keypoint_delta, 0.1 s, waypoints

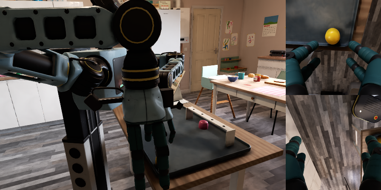R -6 200 273, 0 100 0, -16 0 99, 112, tips 19 -66 131, 19 66 131, -19 66 131, -19 -66 131. L 55 351 591, 0 100 1, 37 1 -93, 53, tips 19 35 131, 19 -34 130, -19 -34 131, -19 34 131. Base. Camera 492, -1 29 96, 100 5 0

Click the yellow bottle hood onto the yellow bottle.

R499500500502500499502501499t500500500i500500500m500500500r500500500 L498548501502500504500502493t500501500i500499500m500500500r500501500 B500500500
